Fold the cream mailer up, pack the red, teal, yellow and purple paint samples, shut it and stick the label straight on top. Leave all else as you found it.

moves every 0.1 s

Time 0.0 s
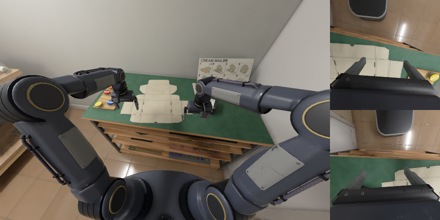C550 R543626336500600500400500504110e573535272 L443628359500600500400500504110e430540288

R500499499 L500499499
B501504499
B504513496
B507526492
B511538488
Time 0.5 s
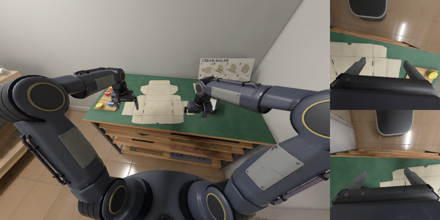C550 R543626337500600500400500504110e574535272 L443628359500600500400500504110e431540287

B514548485
B517556482
B518561481
B518561481
B518561481
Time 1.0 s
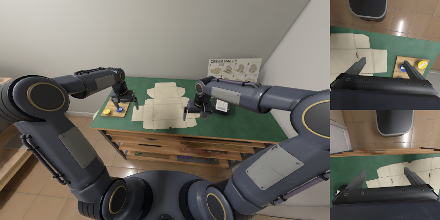C550 R543626336500600500400500504110e573535272 L443628359500600500400500504110e430540288

B517557482
B514549485
B512541487
B508530491
B505517495
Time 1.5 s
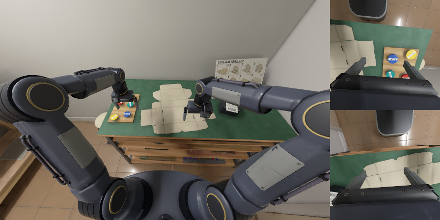C550 R543626336500600500400500504110e574535271 L444628359500600500400500504110e431540287

hold
hold
hold
hold
hold
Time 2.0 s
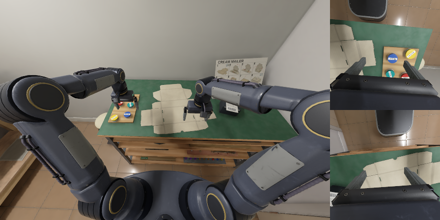C550 R543626336500600500400500504110e573535272 L443628359500600500400500504110e430540288

hold
hold
R503503501 L505502497
R507507503500499500460 L512507494500499500460
R515513508500497501460 L523513491500497499460
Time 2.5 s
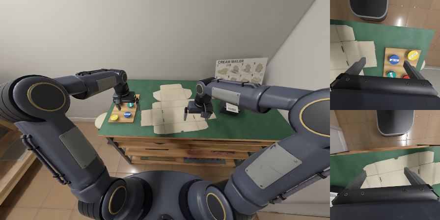C550 R545628338500600500400500502110e573535273 L447630358500600500400500503110e431540288

R521519511500497501460 L532518487500496499460
R526525514500496501500 L539522485500496499460
R528528516500495501500 L541524484500496499460
R530529517500495502500 L542525483501496498473
R528527517501496501500 L541524483501496498500
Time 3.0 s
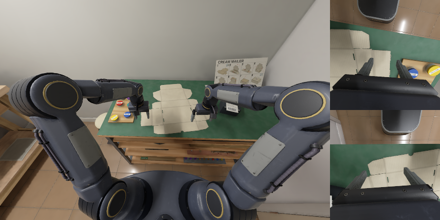C550 R559642346497600499400497494101e576540282 L467643350502600500400502495059e437540291

R526526515501496501460 L541523483500496498500
R523523514501496501460 L538522484500496499500
R519518511500497501471 L531518487500496499500
R515514508500498500500 L524514489500497499500
R510509505500498500500 L516509493
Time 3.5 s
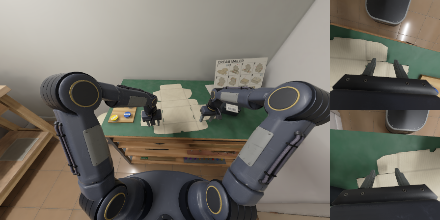C550 R569653352496600499401496489050e580546290 L484653343504600500401504488050e446541295

R506505502 L509505495
R502501501 L504502497
R500500500
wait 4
L499499499
R499498498 L499498499
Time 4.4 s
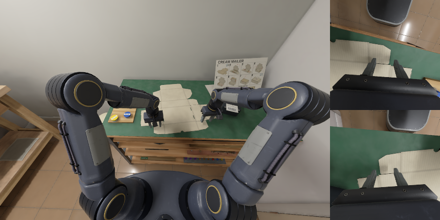C550 R570654353496600499401495488050e581547292 L486654343504600500401504489050e448542296

hold
L499499499
hold
hold
R500504499501500500500 L500504499
R499510500 L501510500500499499500
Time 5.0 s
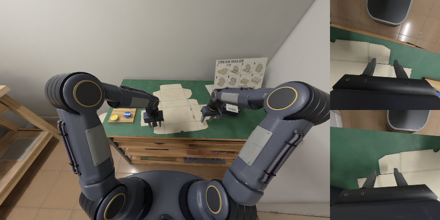C550 R570654353496600500401496488050e581547292 L485654343504600501401504489050e448542297

R499517500 L501517500
R499520500 L502520500
R495514499 L507514500
R490506497 L510506500
R489502490500501500500 L507501497501501500500
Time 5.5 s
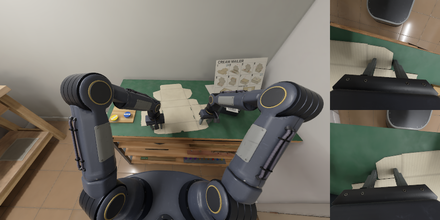C550 R569661353496600500401496488048e580550295 L488661343505600500401505487049e452545301

R491502484500503500500 L501501494500503500500
R490502475500505501500 L498501490500505499500
R489502468500506501500 L496502487500507499500
R489502464499507501500 L495502484500507499500
R489502465499507501500 L495501484500507500500
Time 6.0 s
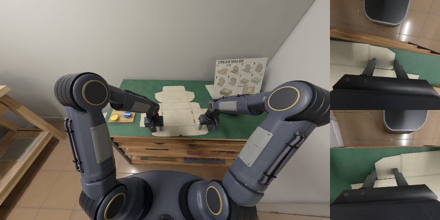C550 R566661341496600501400496497051e579545289 L485661339505600500400505496051e449543299

R490502470500506501500 L496501487500506500500
R492502478500504500500 L498501490500505500500
R494502487 L500501494
hold
hold
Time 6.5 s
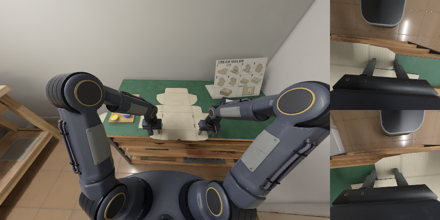C550 R564661332496600501400496504051e578541284 L483661335504600500400504503051e448542297

hold
R501500498 L498500499
R505497499 L494497500
R506490503501500500500 L493490504500501499500
R501484510502500499540 L497484510
R492484520503500498540 L499484525500501499500
